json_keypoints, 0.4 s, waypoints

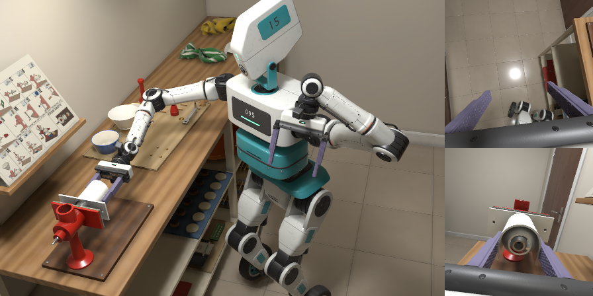R 736 -163 161, 87 49 -8, 50 -87 1, 73. L 296 345 323, 30 0 -96, 48 -86 15, 128. Base. Camera 1233 1192 1264, -51 -65 -56, -75 66 -7
{"right": {"points": [632.2, -222.1, 170.7, 713.2, -122.7, 160.7, 759.1, -203.2, 161.4]}, "left": {"points": [260.7, 345.1, 437.5, 331.9, 281.4, 333.8, 260.5, 409.2, 312.0]}, "base": [0.0, 0.0, 0.000]}

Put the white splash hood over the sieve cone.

{"right": {"points": [638.9, -217.5, 171.0, 722.5, -122.4, 161.6, 763.4, -194.4, 162.7]}, "left": {"points": [260.5, 345.0, 437.7, 331.8, 281.4, 334.0, 260.4, 409.1, 312.1]}}
